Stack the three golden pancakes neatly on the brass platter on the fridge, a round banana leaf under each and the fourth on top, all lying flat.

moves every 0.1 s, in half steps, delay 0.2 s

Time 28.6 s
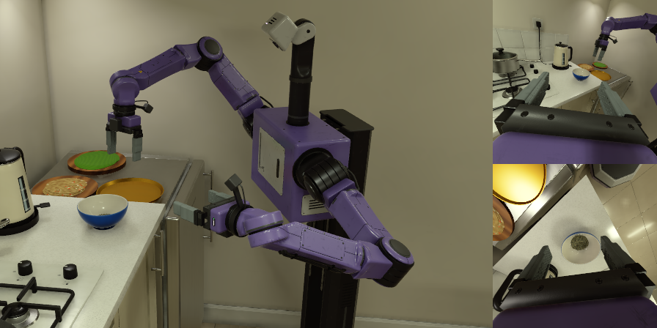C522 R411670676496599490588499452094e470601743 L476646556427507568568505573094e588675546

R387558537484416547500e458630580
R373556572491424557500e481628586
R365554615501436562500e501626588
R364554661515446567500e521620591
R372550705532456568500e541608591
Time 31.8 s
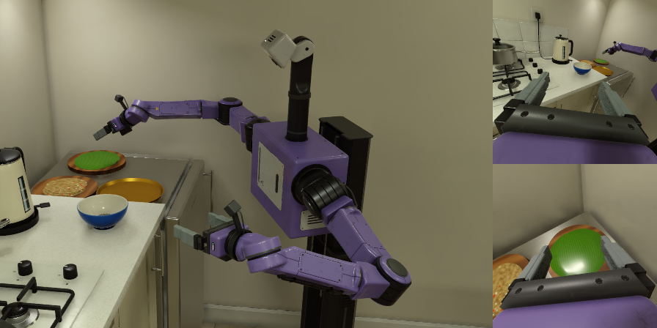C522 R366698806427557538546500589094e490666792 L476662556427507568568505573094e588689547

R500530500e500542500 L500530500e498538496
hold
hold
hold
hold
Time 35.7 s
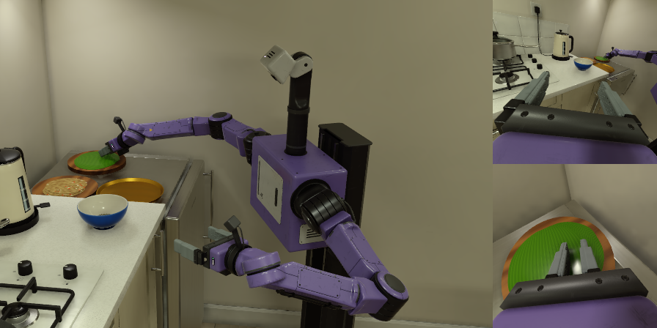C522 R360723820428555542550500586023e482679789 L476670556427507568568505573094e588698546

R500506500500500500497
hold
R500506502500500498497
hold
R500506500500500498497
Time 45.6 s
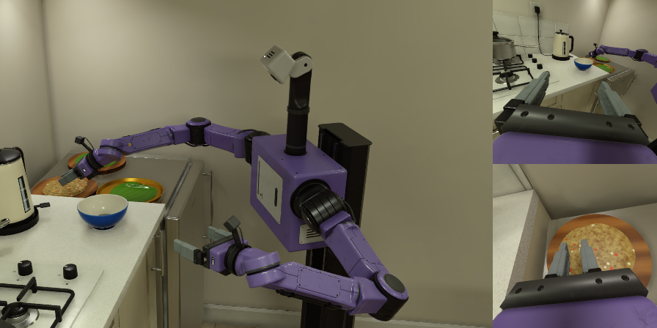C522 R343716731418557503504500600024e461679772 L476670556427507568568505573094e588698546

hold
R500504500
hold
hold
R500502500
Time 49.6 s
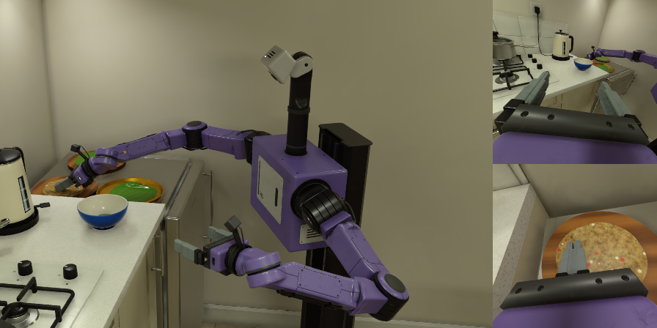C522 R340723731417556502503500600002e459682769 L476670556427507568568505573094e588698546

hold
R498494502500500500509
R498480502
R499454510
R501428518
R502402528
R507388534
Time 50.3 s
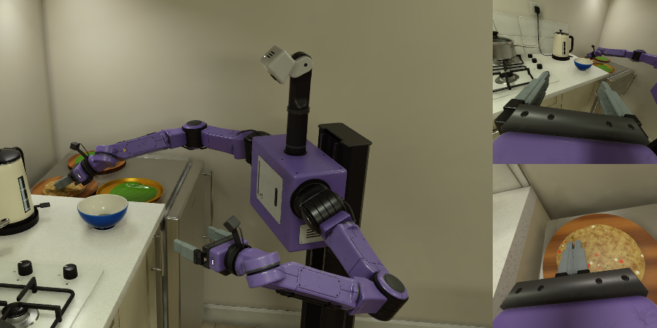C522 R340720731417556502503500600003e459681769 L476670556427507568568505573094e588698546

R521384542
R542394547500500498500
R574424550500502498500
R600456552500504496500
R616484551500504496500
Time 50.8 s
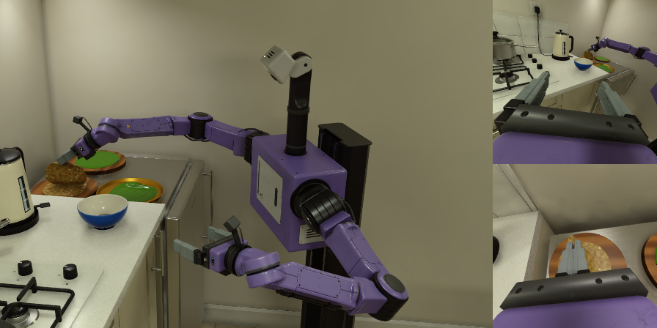C522 R343697739417556502503500600003e464674774 L476670556427507568568505573094e588698546

R622498550500504494500
R626506548500504494500
R628508546500506494500
R628508546
R626508546500504494500e615514537
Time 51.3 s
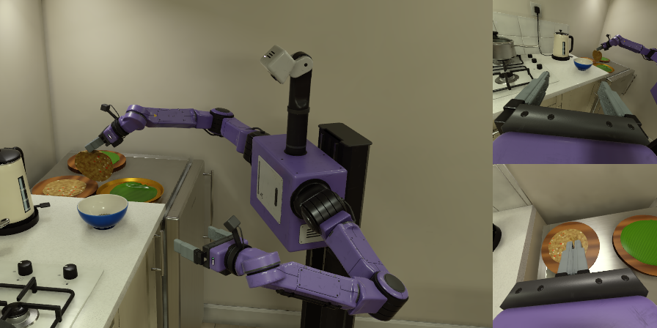C522 R367691750419558504505500600003e483674789 L476670556427507568569505573094e588698546

R620508545500504494500e617510529
R610506539
R585506529500504496500
R558504521
R529504512
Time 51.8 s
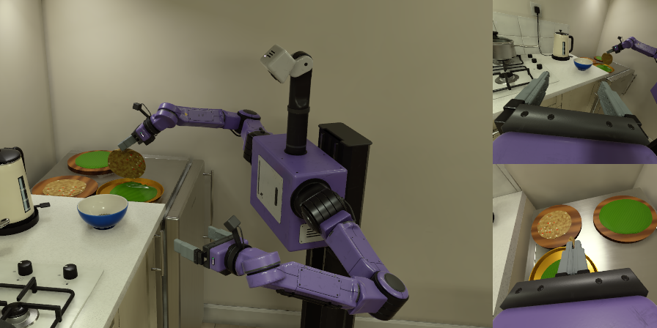C522 R394693760421560507509501600003e508678797 L476670556427507568568505573094e588698546

R510502505
hold
hold
hold
R499506490
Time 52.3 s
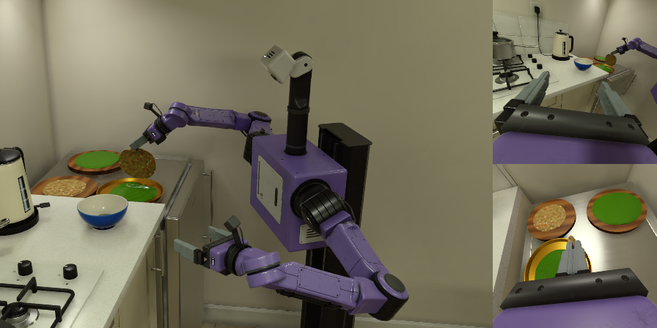C522 R401693762421561507510501600003e516679798 L476670556427507568568505573094e588698546

R498514480502500500500
R497526462
R496536448
R495546438
R495550436
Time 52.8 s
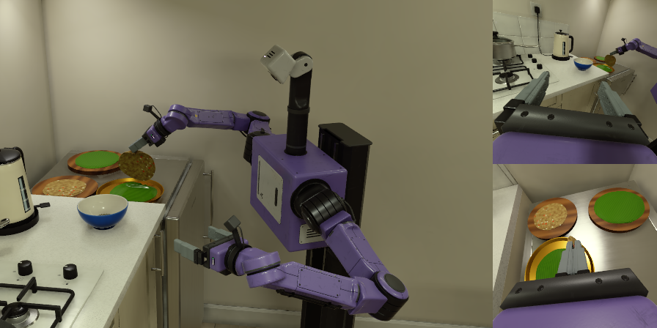C522 R401695759421561508510500600003e515679798 L476670556427507568568505573094e588698546

R495556438
R495556442
R495558442
R495558442
R495560442
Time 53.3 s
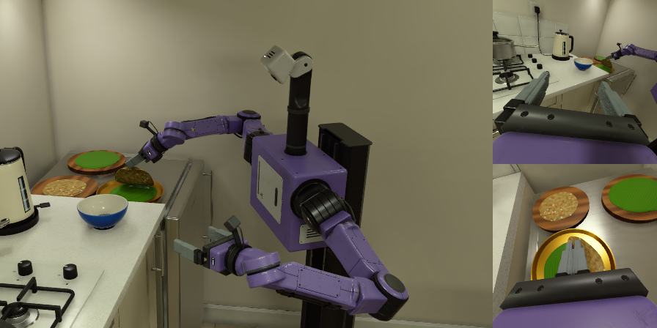C522 R400706746421561508510500599003e506678797 L476670556427507568568505573094e588698546

R496558444
R496558450
R496554456
R498544470
R499532482
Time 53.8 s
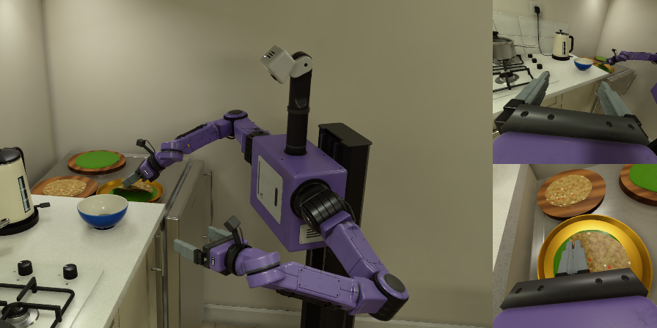C522 R399719734421561508510500599003e495678794 L476670556427507568568505573094e588698546

hold
hold
hold
hold
R500500500500500500525
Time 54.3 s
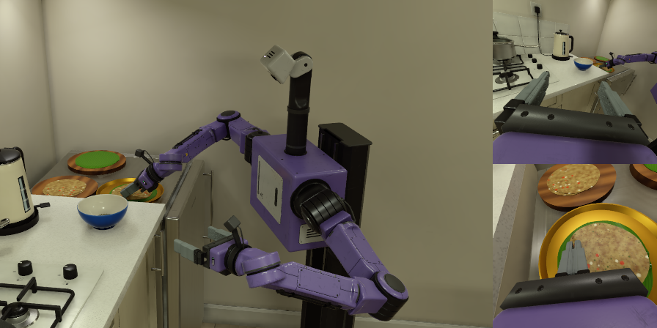C522 R398726730421561508510500600003e490678792 L476670556427507568568505573094e588698546

hold
hold
hold
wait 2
R500488500500500500491
R498474504
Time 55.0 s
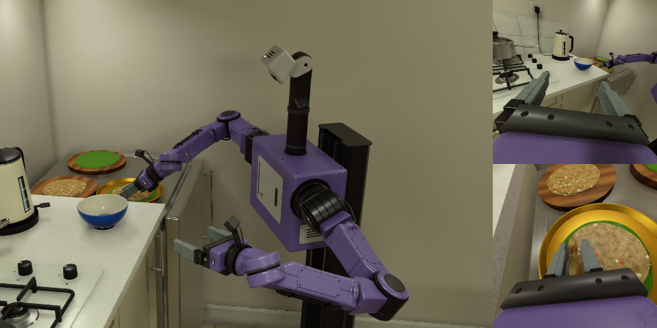C522 R398726730421561508510500600028e490678792 L476670556427507568568505573094e588698546

R493452517500502502500
R487440537500506502500
R474452570500510502500
R462472597500514502500
R453492618500516502500
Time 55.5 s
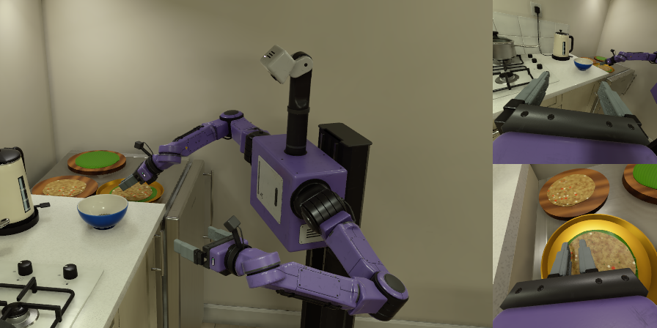C522 R397718733421561510512500599019e492678793 L476670556427507568568505573094e588698546

R452498624500516504500e527496510
R452500624502516504500
R452498624502516504500
R452498624502518502500
R452498624500518502500
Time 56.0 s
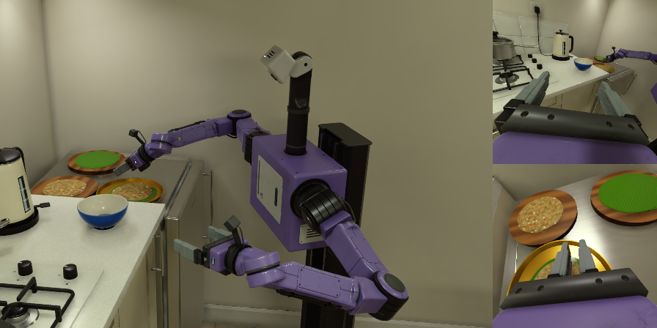C522 R387716759422559519523499597019e499677795 L476670556427507568568505573094e588698546

R454498624500516504500
R454498624500516504500
R454500624502516504500
R452498622502518504500
R451498620502518504500
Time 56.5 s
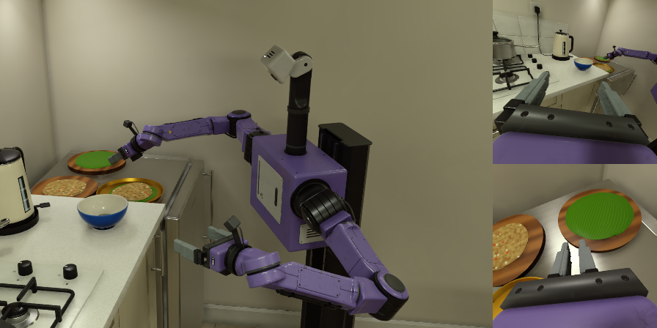C522 R376715786424558529535500594019e499678795 L476670556427507568568505573094e588698546

R453498620500518504500
R455498618500516502500
R457500610500514502500
R463512585502510502500
R470526557502508502500
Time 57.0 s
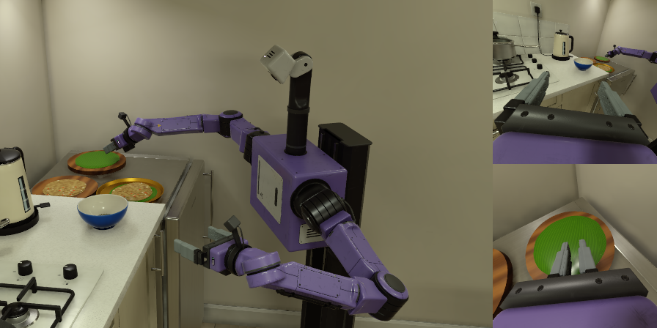C522 R366715813427556539547500588019e491677793 L476670556427507568568505573094e588698546

R478532530
R485532513
R492522505
hold
hold
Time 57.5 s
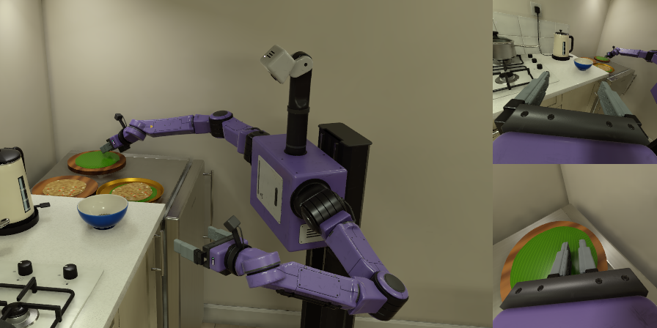C522 R360721823428555542551500586019e482677789 L476670556427507568568505573094e588698546

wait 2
R498502496
R496504494
R498506494
R498508496
R500508498
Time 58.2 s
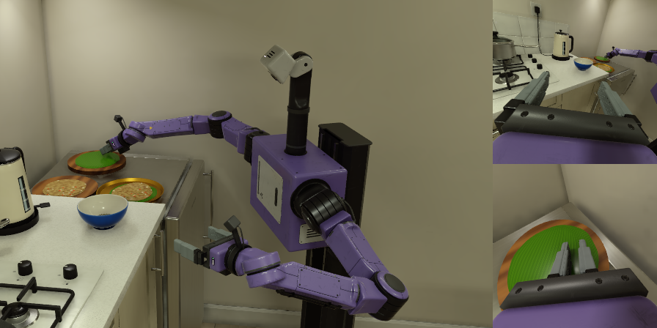C522 R360722823428555543551500586019e481677788 L476670556427507568568505573094e588698546

R500508500
R502508502
R500500500
hold
hold
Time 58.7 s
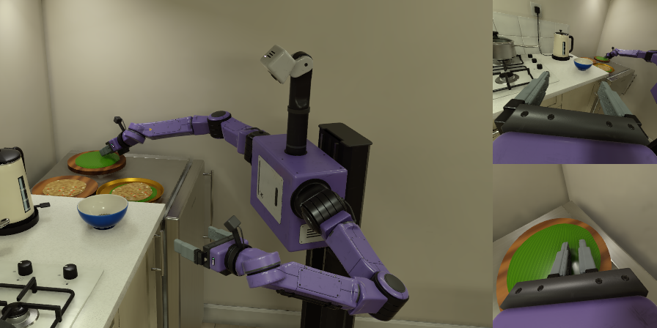C522 R360723823428555543551500586019e481677788 L476670556427507568568505573094e588698546

hold
hold
hold
R500502502
R500504502
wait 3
R500504500498500500497
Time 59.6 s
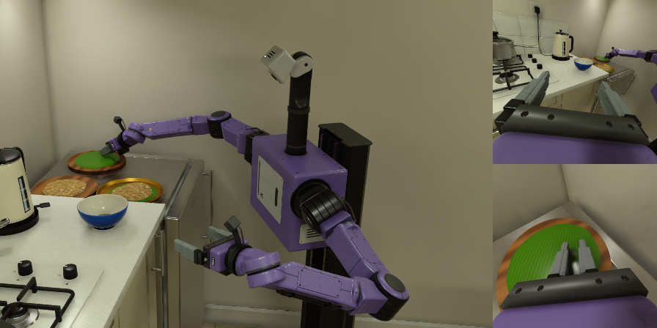C522 R360723823428555543551500586019e481677788 L476670556427507568568505573094e588698546

hold
R500504500500500500497
hold
R500504502500498500497
hold
R500504502500500498497
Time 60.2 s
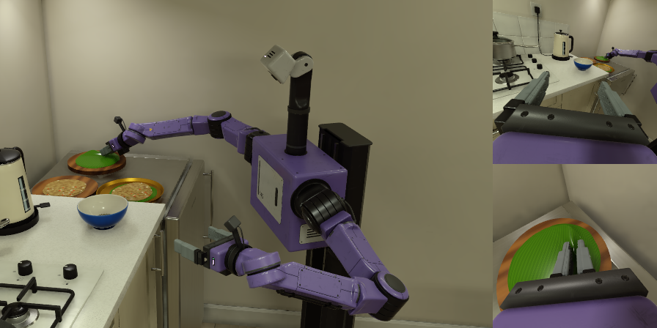C522 R360723823428555542551500586013e481677788 L476670556427507568568505573094e588698546

hold
R500504500500500498497
hold
hold
hold
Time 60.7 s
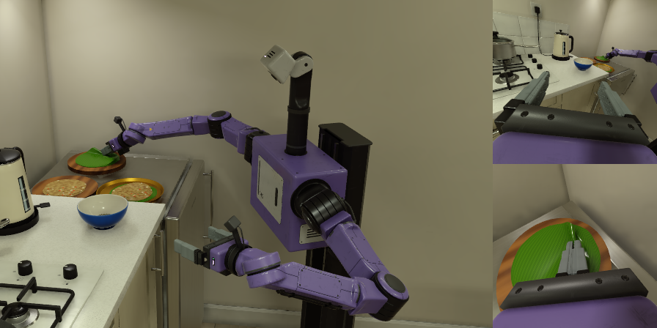C522 R360723823428555542550500586002e481677788 L476670556427507568568505573094e588698546

hold
hold
R500492500
R500478500
R496456494
R491432487
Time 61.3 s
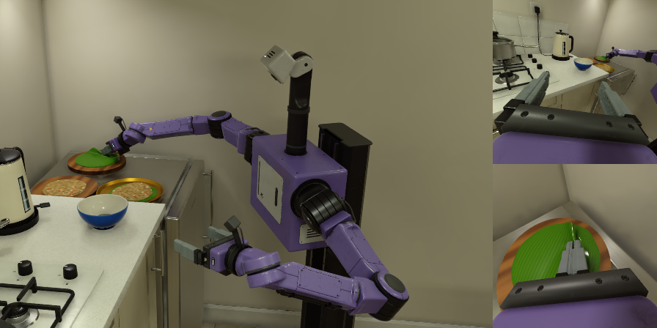C522 R360722823428555542550500587002e481677788 L476670556427507568568505573094e588698546

R486408477
R484390471
R483380463
R489380457
R501394438500498500500
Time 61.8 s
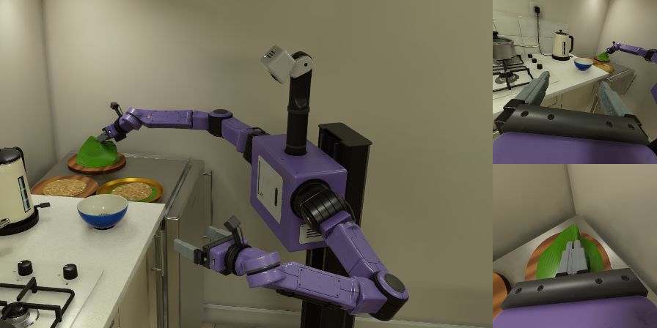C522 R358705819428555542550500587002e481675788 L476670556427507568568505573094e588698546

R515416417500496500500
R530448395500494498500
R541476384498494498500
R547494380498492498500
R548502378498492498500
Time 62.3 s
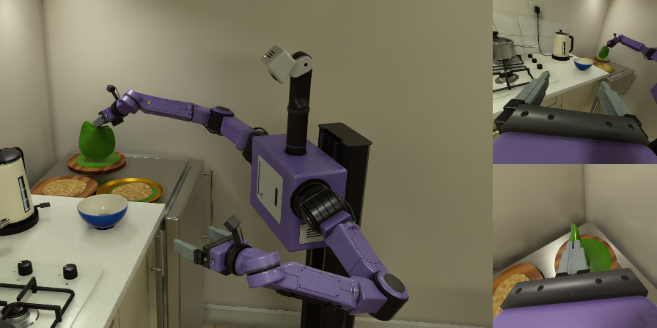C522 R360686802427556540548500588002e481673788 L476670556427507568568505573094e588698546

R551504380498492496500
R550506378498492496500
R550506378500492496500
R550506378500492496500
R550506378498490496500
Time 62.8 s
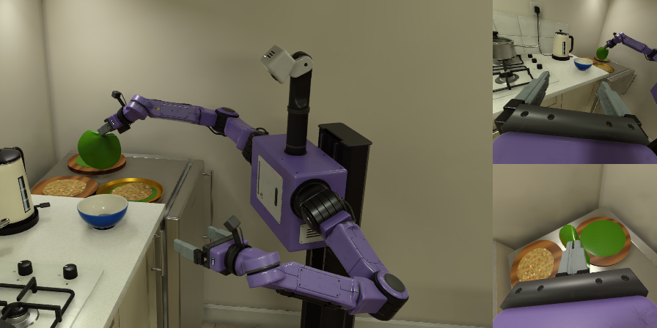C522 R371685775426557535543500590002e485674790 L476670556427507568568505573094e588698546

R550504378498490496500
R550506376498492496500
R550504376498492496500
R550506376498492496500
R550504378498490496500e458486473
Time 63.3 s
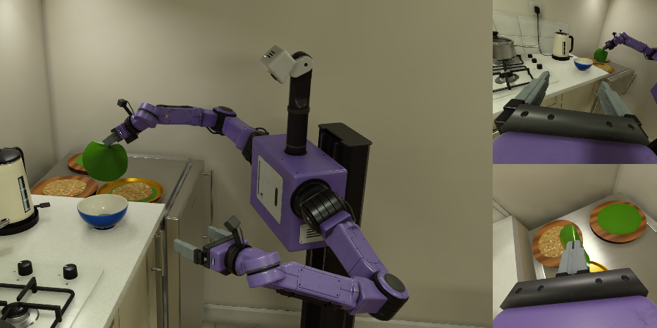C522 R382686749425559530537500593002e483673789 L476670556427507568568505573094e588698546

R549504386500492496500
R544504396500492496500
R534502421
R522502446498496498500
R512500471
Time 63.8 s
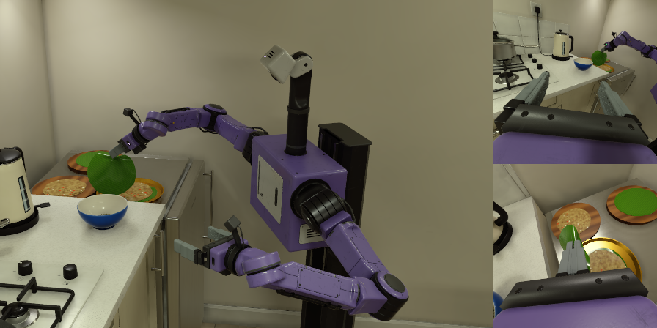C522 R392687724425561525531500595002e474669783 L476670556427507568568505573094e588698546

hold
hold
hold
hold
R507506507
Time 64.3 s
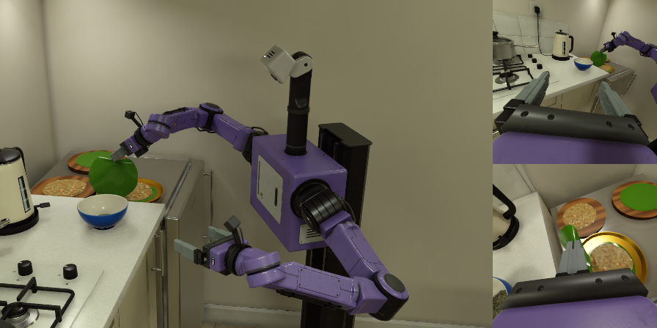C522 R394687718425562523530501595002e471667780 L476670556427507568568505573094e588698546

R515514517502498502500
R525528532
R532538546
R532546554
R529552558
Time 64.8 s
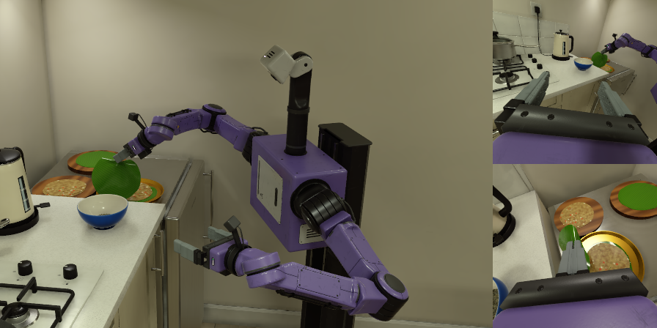C522 R397690722424561523529500596002e473669783 L476670556427507568568505573094e588698546

R525556558
R521558559
R519558557
R519558557
R519560557
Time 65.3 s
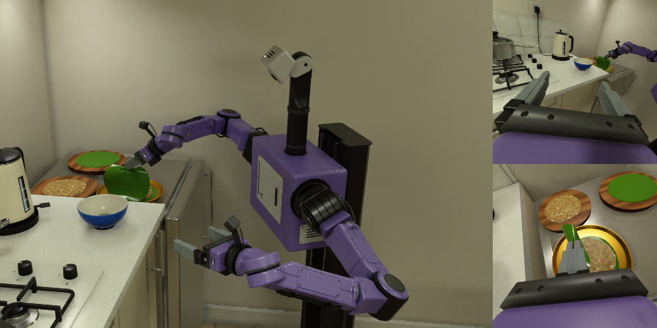C522 R403701734424561523529500596002e488676791 L476670556427507568568505573094e588698546

R517560557
R517562557
R516560553
R516558547
R513554539
